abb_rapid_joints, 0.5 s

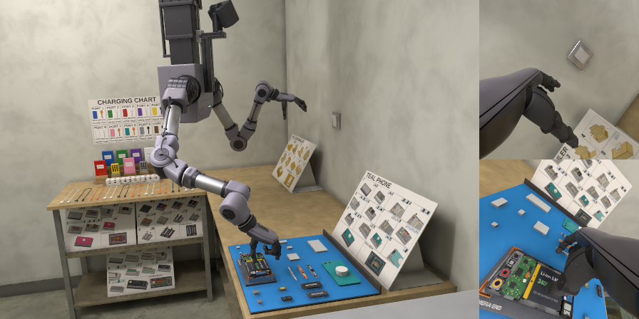R joints -6 47 76 71 -43 -37, 411 -563 57, 0 0 -100, 97 26 0, 42, tips 13 8 124, 24 85 126, 5 43 74, -11 40 66, -27 38 60. L joints 18 14 140 0 -100 0, 480 345 444, 35 24 -91, -94 1 -35, 96, tips 15 12 123, 26 -105 124, 5 -106 125, -16 -106 122, -40 -102 103. Torso joints 569. Base. Camera 554 -1721 665, -18 96 -22, 98 17 -5
T_ROB_R: MoveAbsJ [-5.8,46.8,76.4,70.6,-43.2,-37.1], vmax, fine, tool0;
T_ROB_R: g_MoveTo 41.5;
T_ROB_R: Set_thumb [13.4,7.9,124.2];
T_ROB_R: Set_index [24.0,85.4,125.9];
T_ROB_R: Set_middle [5.0,43.4,73.8];
T_ROB_R: Set_ring [-11.3,40.0,65.8];
T_ROB_R: Set_little [-27.0,37.5,59.6];
T_ROB_L: MoveAbsJ [18.3,13.9,139.9,0.1,-100.3,0.0], vmax, fine, tool0;
T_ROB_L: g_MoveTo 96.0;
T_ROB_L: Set_thumb [15.0,12.0,123.1];
T_ROB_L: Set_index [25.9,-105.4,124.4];
T_ROB_L: Set_middle [5.0,-106.2,125.3];
T_ROB_L: Set_ring [-16.1,-106.3,121.7];
T_ROB_L: Set_little [-39.7,-102.0,103.2];
Set_torso [569.3];
Set_base [0.0,0.0,0.0];

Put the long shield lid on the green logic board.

T_ROB_R: MoveAbsJ [-7.5,48.6,79.1,71.2,-42.7,-34.8], vmax, fine, tool0;
T_ROB_R: g_MoveTo 42.2;
T_ROB_R: Set_thumb [14.4,7.1,124.2];
T_ROB_R: Set_index [23.7,85.9,125.8];
T_ROB_R: Set_middle [5.0,43.4,73.9];
T_ROB_R: Set_ring [-11.4,40.0,65.9];
T_ROB_R: Set_little [-27.1,37.5,59.7];
T_ROB_L: MoveAbsJ [18.2,13.9,139.9,0.1,-100.2,0.0], vmax, fine, tool0;
T_ROB_L: Set_thumb [15.0,11.9,123.1];
